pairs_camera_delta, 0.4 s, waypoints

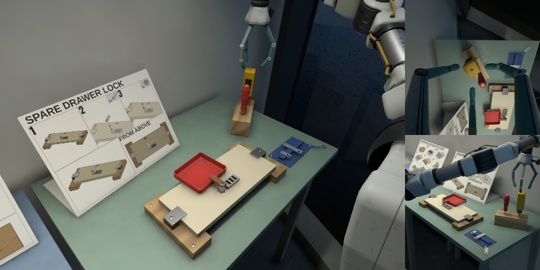R 187 -276 1026, -3 81 58, 28 57 -78, 75, tips 0 -44 199, 38 22 199, -38 22 199. Base. Camera 625, 3 -81 -58

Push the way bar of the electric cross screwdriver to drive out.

position x=-1 y=+33 z=+29 rotation rx=-0.1 ry=+0.0 rz=+0.0 grip=+1 thumb thumb_x=+0 thumb_y=+0 thumb_z=+0 index index_x=+0 index_y=+0 index_z=+0 middle middle_x=+0 middle_y=+0 middle_z=+0 | base forward=+0 left=+0 turn_left=+0.0
